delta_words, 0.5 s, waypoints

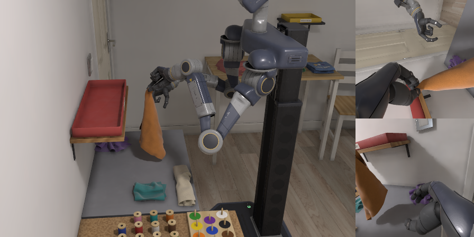R -93 770 1703, -2 63 -77, -98 -18 -12, 45, tips 15 17 124, 24 77 126, 7 77 125, -10 40 66, -21 39 60. L -115 595 1482, -81 57 -8, 9 0 -100, 0, tips 17 -45 123, 23 -54 124, 7 -51 123, -10 -43 56, -22 -41 51. Base. Camera 942, 0 44 90, 100 0 0

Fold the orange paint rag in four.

R right 0 close 1t500501500i500500500m500500500r500500500l500500500 L away 1 ccw 1t502478489i498510496m498508496r500500500l500500500 B500500500
